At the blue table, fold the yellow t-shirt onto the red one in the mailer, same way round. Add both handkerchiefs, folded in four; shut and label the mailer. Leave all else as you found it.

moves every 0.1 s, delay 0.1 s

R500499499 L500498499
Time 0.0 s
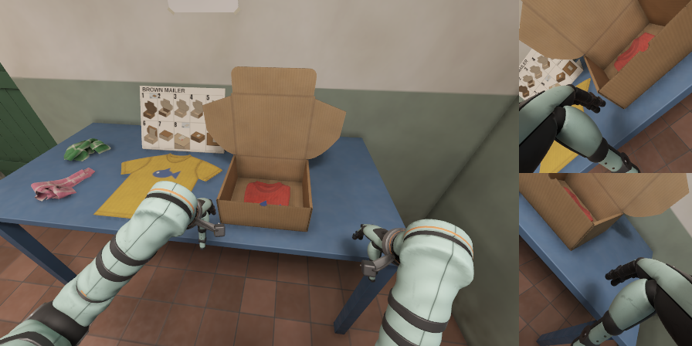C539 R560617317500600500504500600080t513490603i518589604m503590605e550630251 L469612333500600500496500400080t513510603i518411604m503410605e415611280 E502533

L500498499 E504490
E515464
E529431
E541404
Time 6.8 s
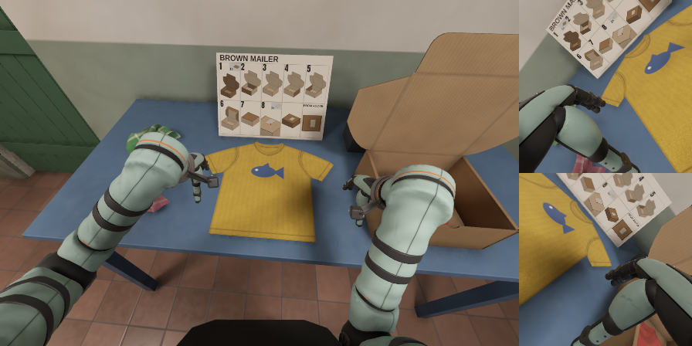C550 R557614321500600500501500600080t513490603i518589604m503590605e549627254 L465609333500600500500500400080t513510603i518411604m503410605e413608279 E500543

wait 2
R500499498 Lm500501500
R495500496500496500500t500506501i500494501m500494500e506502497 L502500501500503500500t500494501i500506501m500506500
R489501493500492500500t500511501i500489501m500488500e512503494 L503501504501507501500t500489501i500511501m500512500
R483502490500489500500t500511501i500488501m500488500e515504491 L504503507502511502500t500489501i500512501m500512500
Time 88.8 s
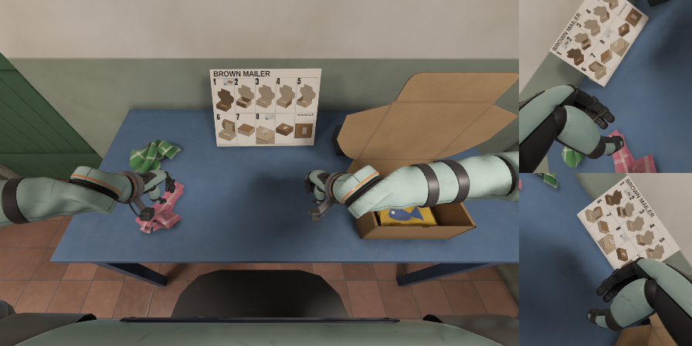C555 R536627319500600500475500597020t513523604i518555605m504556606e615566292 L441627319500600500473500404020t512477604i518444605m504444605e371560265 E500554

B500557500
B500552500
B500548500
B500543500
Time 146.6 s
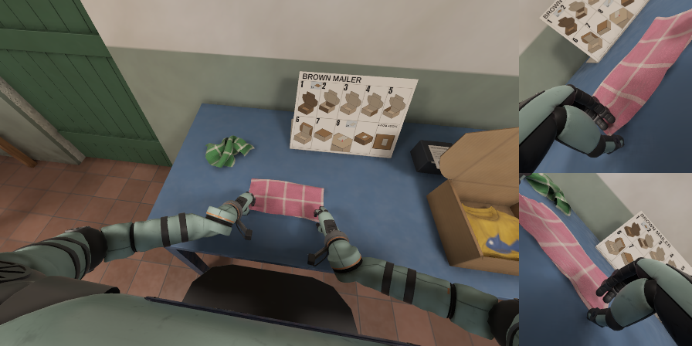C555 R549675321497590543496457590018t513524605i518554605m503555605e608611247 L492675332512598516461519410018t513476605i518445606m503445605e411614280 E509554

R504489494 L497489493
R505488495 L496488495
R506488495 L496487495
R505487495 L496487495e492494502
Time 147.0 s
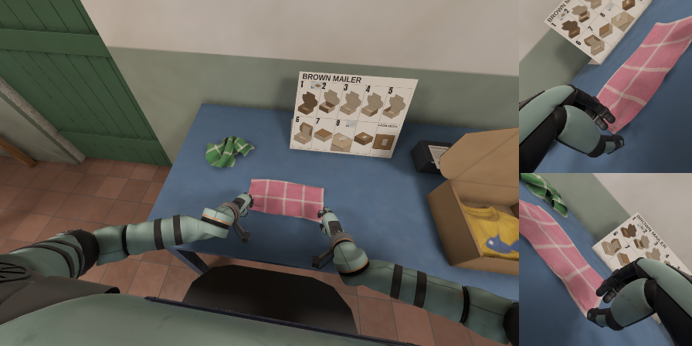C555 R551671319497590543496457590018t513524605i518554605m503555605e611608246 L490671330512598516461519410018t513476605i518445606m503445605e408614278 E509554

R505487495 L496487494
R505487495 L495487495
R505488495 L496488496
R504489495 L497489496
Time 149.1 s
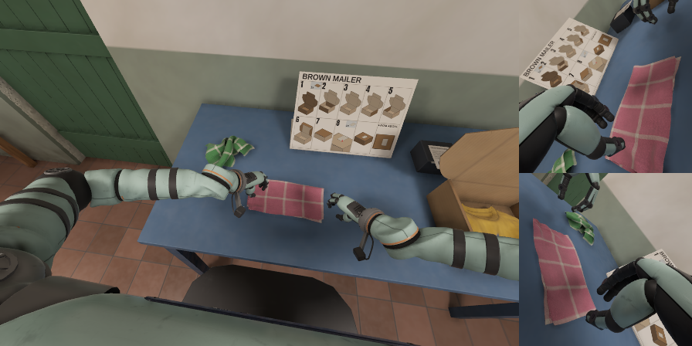C555 R557651319491595529450471581024t513521605i518557605m503558605e627579256 L500649336509599509424513436024t513479605i518442606m503442605e407593302 E509554

R501485504496485496500 L513485509499514502500
R501486504496486496500 L513484510499514502500
R501486504496486497500 L515484509499514502500
R500486504496485497500 L518485508499514502500
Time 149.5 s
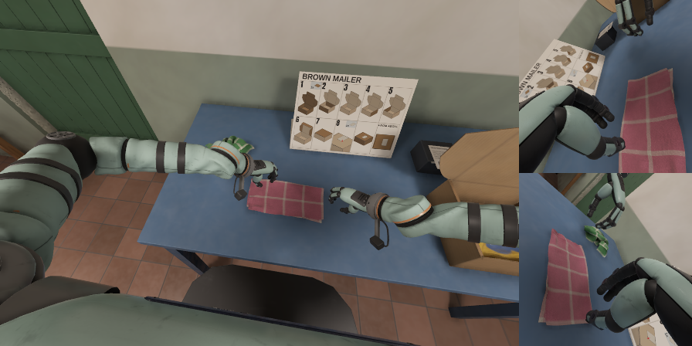C555 R557645321491597521431478569024t513521605i518557605m503558605e628565264 L506643340508600506412510454024t513479605i518442606m503442605e412581312 E509554

R500486504495485496500 L521486508500514502500
R500486504495485496500 L525487507500514502500
R500486505496486496500 L528488507499514502500
R499486504496486496500 L530488506499514502500
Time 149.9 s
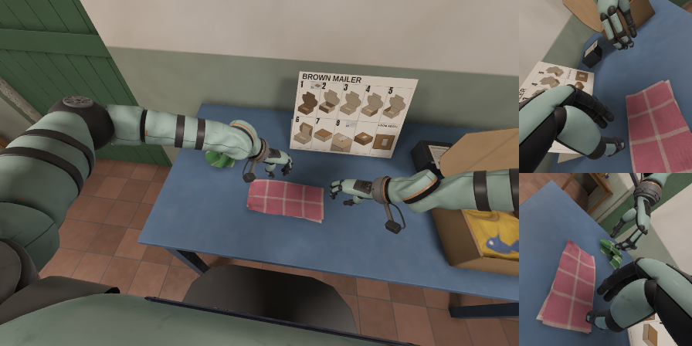C555 R558640323492599513416486552024t513521605i518557605m503558605e624550273 L517638344506600503404506474024t513479605i518442606m503442605e424569321 E509554

R499486504496485496500 L530488505499514502500
R499486504496485496500 L530488505500514502500
R499487504496486496500 L530489505500514502500
R498487504496486496500 L528490505499514502500
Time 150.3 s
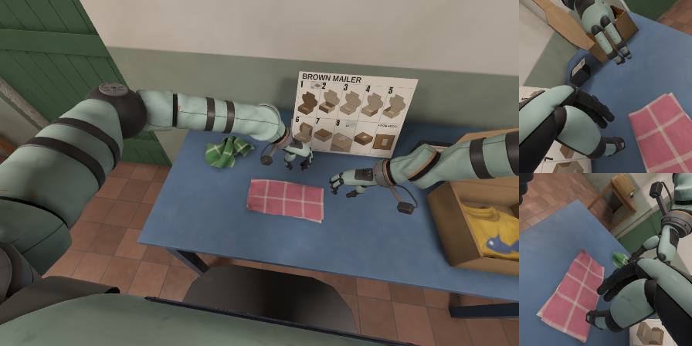C555 R558634325496600506406494533024t513521605i518557605m503558605e615536282 L530633347502600501400502496024t513479605i518442606m503442605e439565324 E509554

R499488504496487497500 L526490504499512501500
R499491503497491497500 L520492503500509500500
R499493501498494498500 L513494501501507501500
R498495500499496499500 L506496500
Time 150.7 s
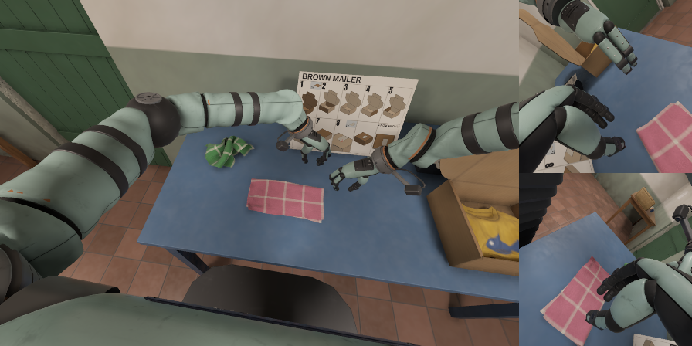C556 R558630326500600501401500517024t513521605i518557605m503558605e607529288 L541630349500600500401500513024t513479605i518442606m503442605e454568322 E509554

hold
hold
hold
hold
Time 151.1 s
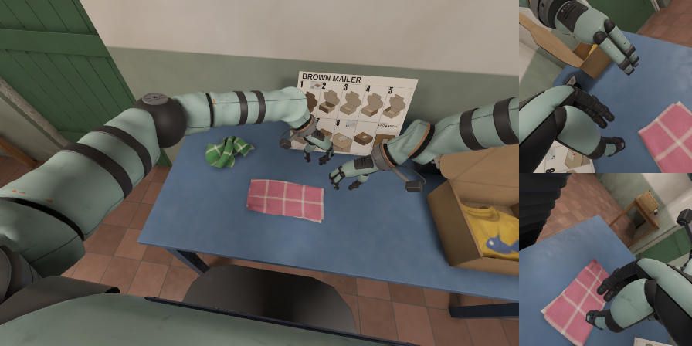C555 R558630326500600500401500514024t513521605i518557605m503558605e606528289 L542630350500600500401500514024t513479605i518442606m503442605e457568322 E509554

hold
R498499499 L498499498
hold
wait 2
R499501499 L499500499
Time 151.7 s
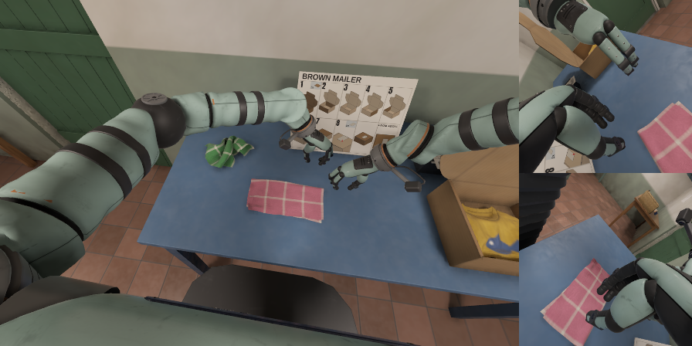C555 R558630326500600500401500514024t513521605i518557605m503558605e606528289 L542630349500600500401500514024t513479605i518442606m503442605e456568322 E509554

R499506499e503511500 L499505499e500517498
R499513499e503517500 L499513499499500499500e498531498
R499519499e502522502 L498520499e498538499
R499523500e502525503 L498524499500500500500e500538498
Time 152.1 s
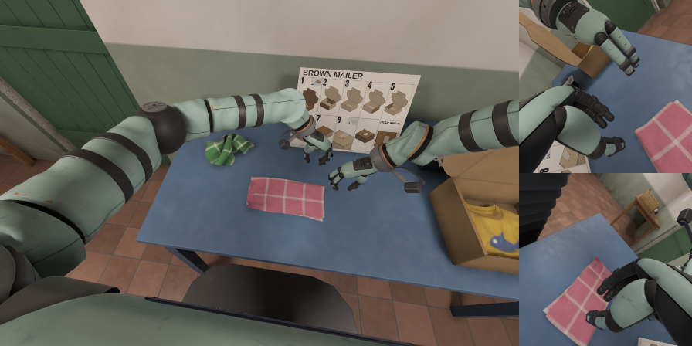C556 R558631326500600500401500514024t513521605i518557605m503558605e606528288 L541631349501600499401501514024t513479605i518442606m503442605e456571321 E509554

R499521500e501522504 L499521499e501532499
R499517499e501519503 L499517499e500526501
R499517498e501519503 L499517498e500525502
R499516499e501518503 L499516498e500525502
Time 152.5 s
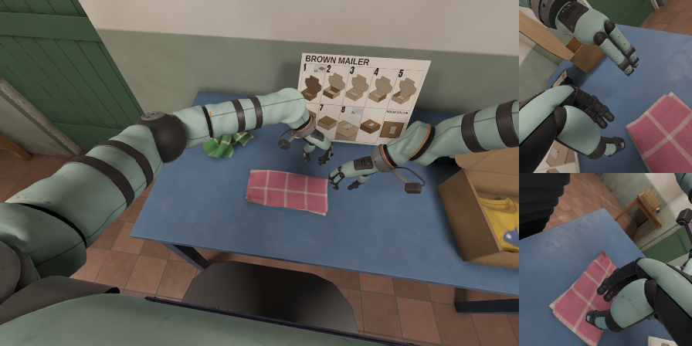C557 R557632323500600500401500514024t513521605i518557605m503558605e607529287 L541632346500600499401500514024t513479605i518442606m503442605e454577318 E509554

R499516499e501518504 L499516499e500525502
R499517499e501519504 L499517500e500524503
R499516500e501519504 L499516499e499524504
R499516499e502518504 L499516499e499525504
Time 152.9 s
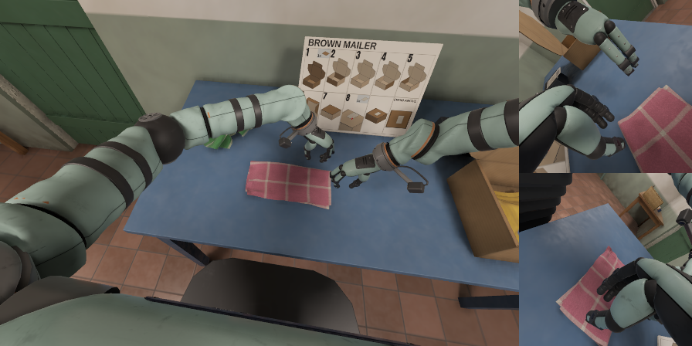C558 R557631320500600500401500514024t513521605i518557605m503558605e607528285 L540631343500600499401500514024t513479605i518442606m503442605e453579316 E509554

R499516499e502519504 L499516499e499525504
R499516499e502518504 L498516499e499526504
R499513499e501515504 L499512499e498524505
R499506499e501509502 L499506499e499518505
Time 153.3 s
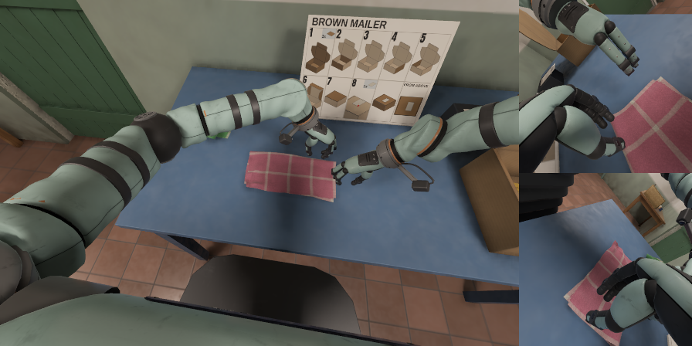C560 R556629316500600500401500514024t513521605i518557605m503558605e608526282 L540629339500600499401500514024t513479605i518442606m503442605e451580313 E509554

Re500503501 Le500509502
hold
hold
hold
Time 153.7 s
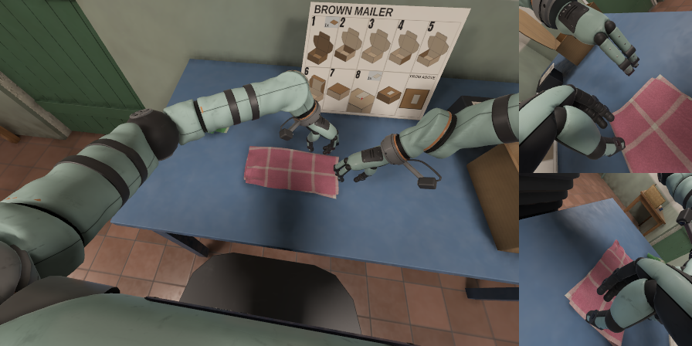C561 R556627314500600500401500514024t513521605i518557605m503558605e608524280 L540627337500600500401500514024t513479605i518442606m503442605e450581313 E509554

hold
R497502501 L503502499
R496504501 L508504499
R495506500 L512505498
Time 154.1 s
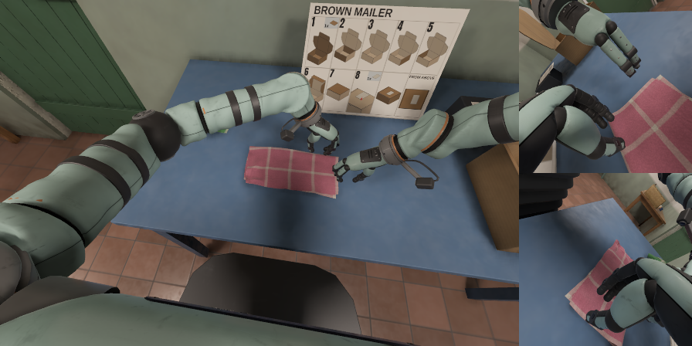C561 R555628314500600500401500514024t513521605i518557605m503558605e608525281 L541628337500600499401500514024t513479605i518442606m503442605e451582313 E509554

R493507500 L515507498501500500500
R492508501 L517508498
R492508501 L516508498
R493507501 L515507498
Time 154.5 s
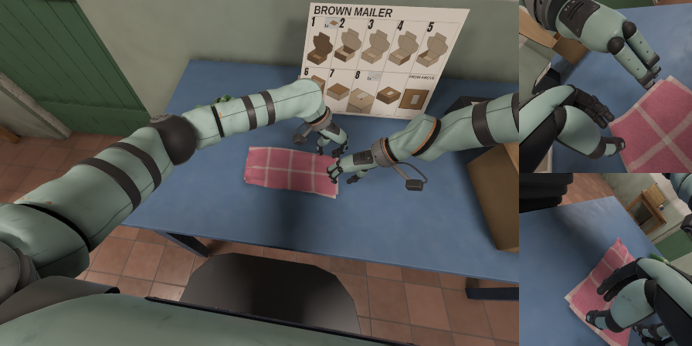C561 R552631315500600500401500514024t513521605i518557605m503558605e606528283 L548631337500600500401500514024t513479605i518442606m503442605e458582311 E509554

R494506501 L513506499
R495505500 L510504499
R496503500 L507503498
hold
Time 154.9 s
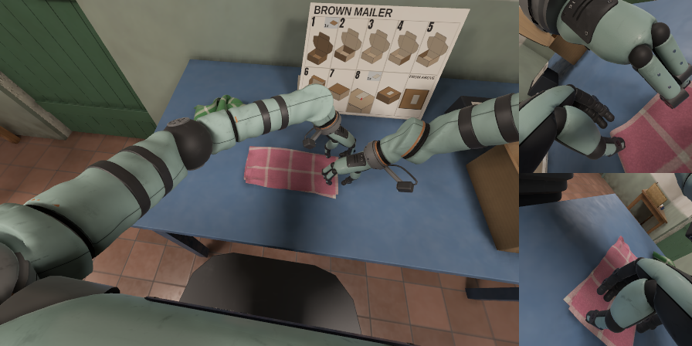C561 R550634316500600500401500514024t513521605i518557605m503558605e605531285 L554634336500600500401500514024t513479605i518442606m503442605e466582309 E509554

hold
hold
R499501499 L499501499
R499505499 L499504499
R499508499 L499507499
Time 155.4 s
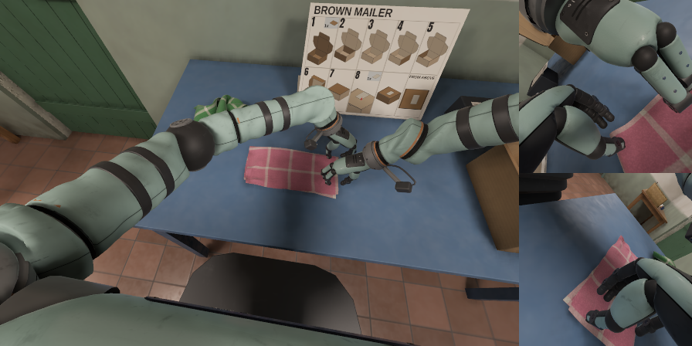C561 R550635316500600500401500514024t513521605i518557605m503558605e605532286 L554635336500600500401500514024t513479605i518442606m503442605e467583308 E509554

R499509499 L499509499
R499509499 L499509499
R499508499 L498509499
R499506499 L498506499
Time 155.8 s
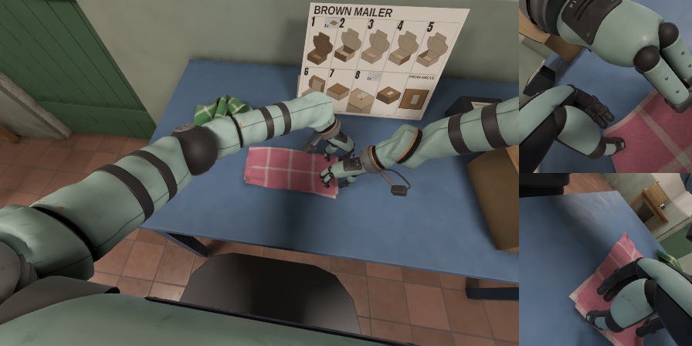C561 R550639316500600500401500514024t513521605i518557605m503558605e604536287 L554639336500600500401500514024t513479605i518442606m503442605e469584307 E509554

R499504499 L499503499
L499501499
hold
hold
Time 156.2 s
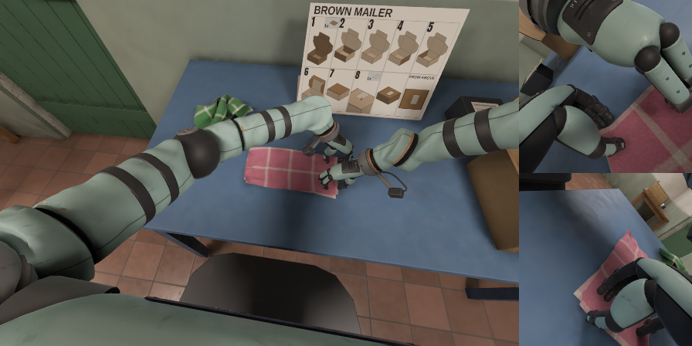C561 R550642316500600500401500514024t513521605i518557605m503558605e605538287 L554642337500600500401500514024t513479605i518442606m503442605e470585306 E509554

hold
R499500500i500501500 L499500499
L499501499
R499500499
Ri500501501
Lt500499500
Ri500502501
hold
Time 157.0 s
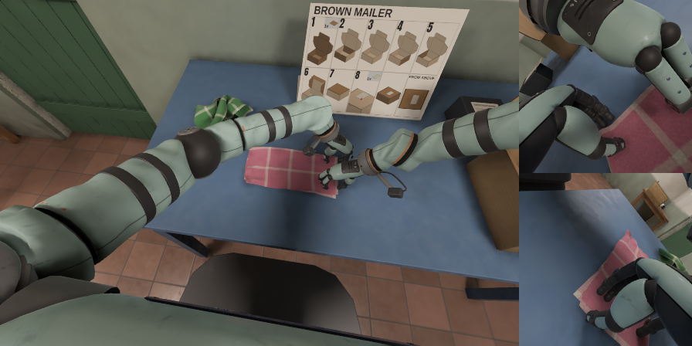C561 R550642316500600500401500514023t513521605i517556605m503557605e605538288 L554642337500600500401500514024t513479605i518442606m503442605e470585306 E509554

hold
Rt500506500i500495500m500495500 Lt500494500i500506500m500505500
R500501500
Ri500495500m500495500 Li500507500m500505500
Rt500505500i500494500m500495500 L499502499t500494500i500507500m500505500
Rt500505500i500495500m500495500 Li500507500m500505500
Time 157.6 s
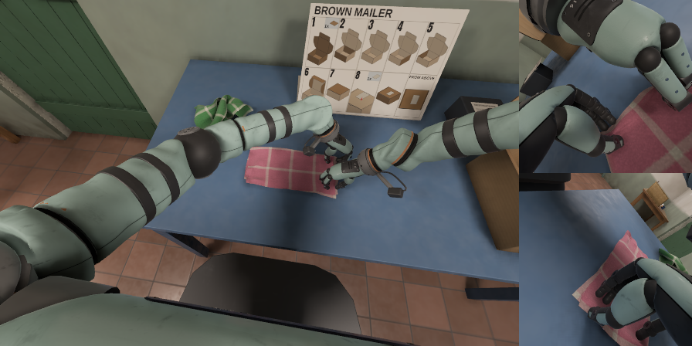C561 R550642316500600500401500514013t513526605i517552605m503552605e605539288 L555642337500600500401500514015t513476605i518449606m503447605e470585306 E509554

R501501499t500505500i500494500m500495500 Li500507500m500505500
Rt500506500i500497500m500495500 L499501499t500500499i500508499m500506500
Rt500507499i500498499m500495500 Li500508498m500506500
R500501499t500508499m500495500 Li500507498m500506500
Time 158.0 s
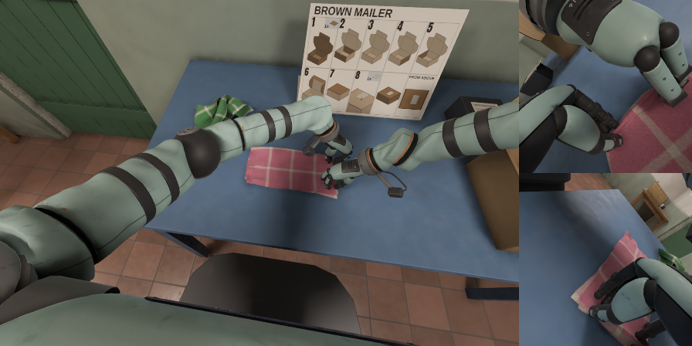C561 R550642316500600500401500514007t513529606i518550607m503547605e605538288 L554642337500600500401500514007t512474605i518456606m503453606e470585306 E509554

R500501499t500504499m500494500 Lm500506500
Rm500494499 L499501499m500505500
Rt501507498i500497499m500498499 Lt501497500i499503499m500500499
R500500500t501511497i500495499m501498498 Lt501492499i499505498m500500499
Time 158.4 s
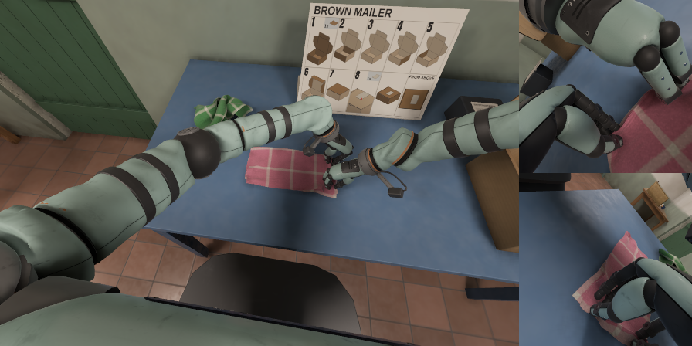C561 R550642316500600500401500514003t512530605i518549605m503543606e605538288 L555642337500600500401500514002t512476604i518461604m503460605e470585306 E509554

Rt502514496i500493498m501497498 L499502499t501489497i499506497m501502498
R500501499 L499502499
R500501499 L499501499
Lt501490498
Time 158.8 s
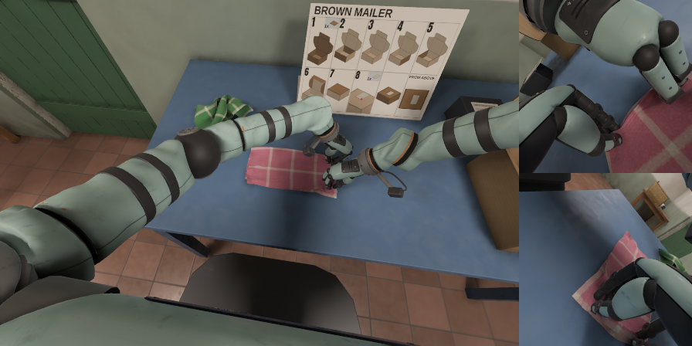C561 R550642316500600500401500514000t512534605i518548606m504544606e605538288 L554642337500600500401500514000t513473604i519462604m504459605e470585306 E509554

hold
L499502499
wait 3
R501496499500501500500t501508497i499495498m500498498
R500491499t501496500i500505500m500508500
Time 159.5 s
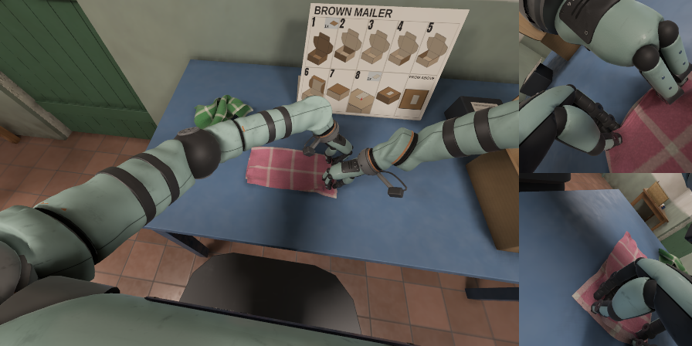C561 R550641316500600500401500514000t513535605i518547605m504544606e605538288 L554642337500600500401500514000t513473604i519462604m504459605e470585306 E509554

R498489499t500480501i500519501m500515500
R495490500t500475501i500522501m500519500 L499501499
R493494501t500480500
R492496502t500489499m500511499
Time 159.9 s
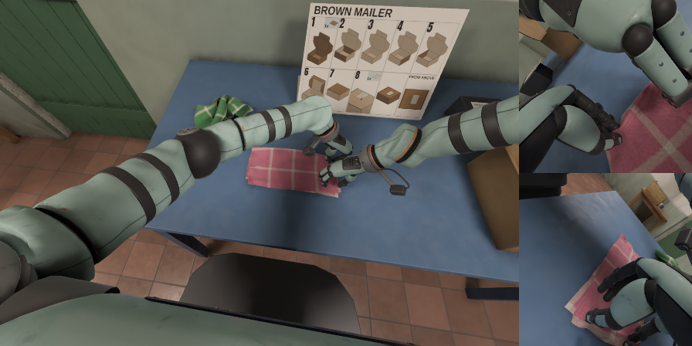C561 R549638316500600500401500515032t513517606i518564606m503560606e604535287 L554642337500600500401500514000t513473604i519462604m504459605e470585306 E509554

hold
hold
hold
hold
hold
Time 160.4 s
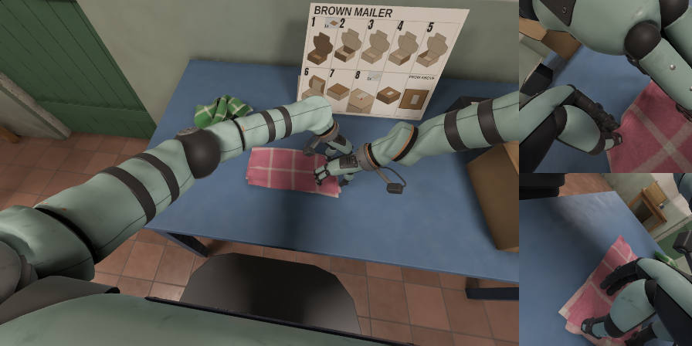C561 R547637317500600500401500515045t513510605i518568606m503568605e603534288 L554642337500600500401500514000t513473604i519462604m504459605e470585306 E509554

R499499500
hold
R499500499
R499503499
R500505500
R500505500
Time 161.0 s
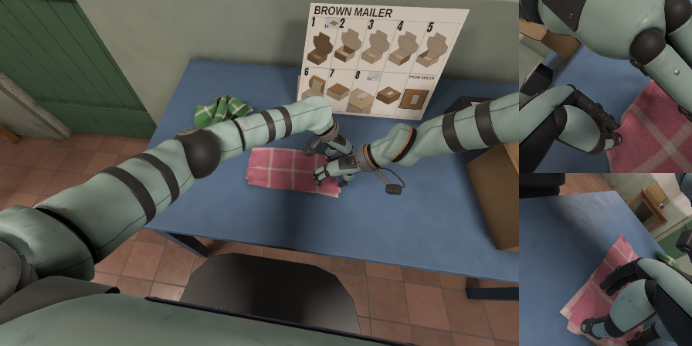C561 R547639317500600500401500515045t513510605i518568606m503568605e603535288 L554642337500600500401500514000t513472604i519462604m504459605e470585306 E509554

R499506500
R499506499
R500505499
hold
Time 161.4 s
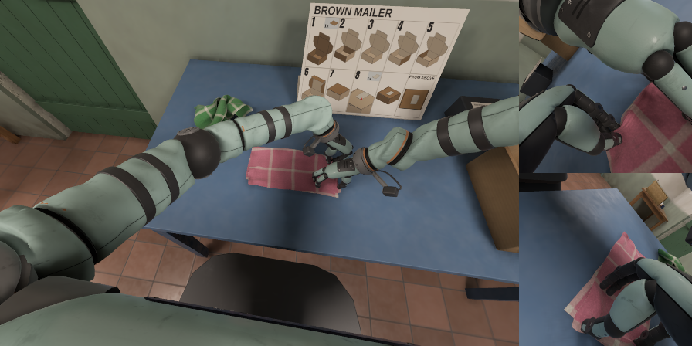C561 R547642317500600500401500515045t513510605i518568606m503568605e603538289 L554642337500600500401500514000t513472604i519462604m504459605e470585306 E509554

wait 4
R499501500
hold
R500501499
hold
hold
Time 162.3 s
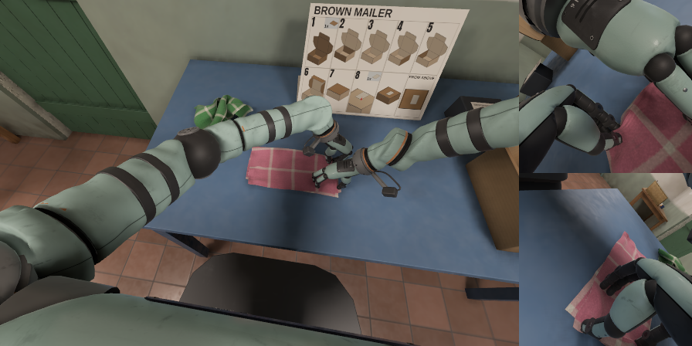C561 R547642317499600500401499515045t513510604i518568605m503568605e603539289 L554642337500600500401500514000t513472604i519462604m504459605e470585306 E509554

hold
Rt500506500i500496500m500496500
Ri500495500m500495500
R500502500t500506500
Rt500505500i500495500m500495500
Ri500495500m500496500
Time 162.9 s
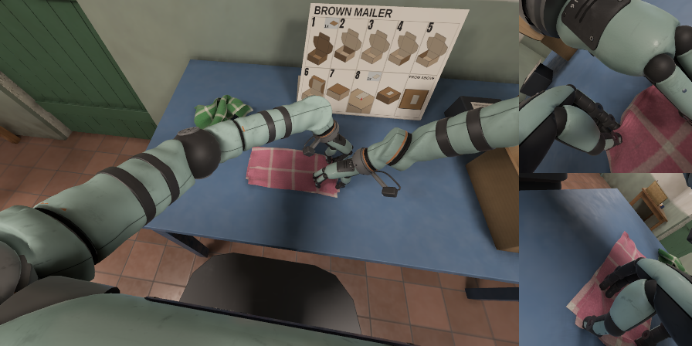C561 R547642317499600500401499515038t513514605i518566605m504564605e603539289 L554642337500600500401500514000t513472604i519462604m504459605e470585306 E509554

R500501499t500504500i500495500m500496500
Rt500505500i500494500m500496500
Rt500505500i500494500m500496500
Rt500505500i500494500m500496501
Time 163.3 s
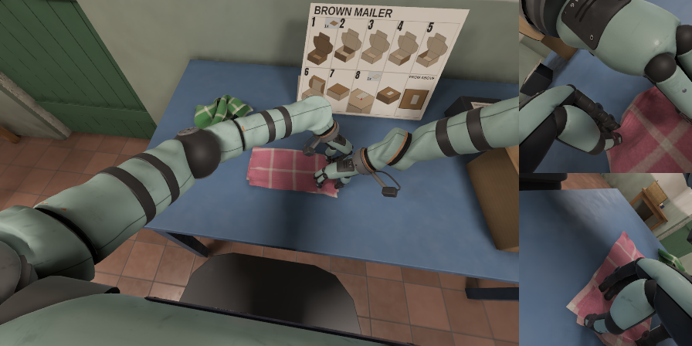C561 R547642317500600500401500515031t512517605i518562606m504559605e603539289 L554642337500600500401500514000t513472604i519462604m504459605e470585306 E509554

Rt500505500i500494500m500496501
Rt500506500i500493500m500495500
Rt500506500i500493500m500494500
Rt500506499i500492499m500494499
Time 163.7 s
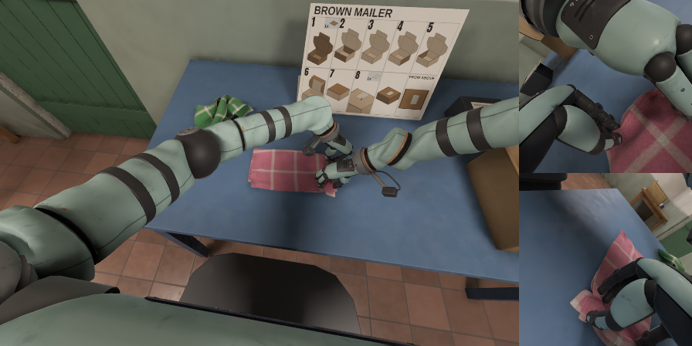C561 R547642317499600500401499515021t512521605i518557606m504554606e603539289 L554642337500600500401500514000t513472604i519462604m504459605e470585306 E509554

Rt500506499i500492499m500494499
Rt500506500i500493500m500494500
Ri500494500
Rt501505500i500494500m500495500
